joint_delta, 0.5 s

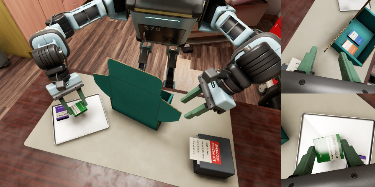R joints 115 42 -65 77 -94 80 -21, 679 -260 82, 27 33 -90, 78 -62 1, 54. L joints 128 24 -61 57 -82 91 -41, 687 131 217, 13 -54 -83, -98 -22 -1, 46. Torso joints 255. Base. Camera 983 32 626, -61 -9 -79, -19 98 3

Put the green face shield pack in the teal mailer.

R509598516802548536667499 L501500500499500500499500 B500500500
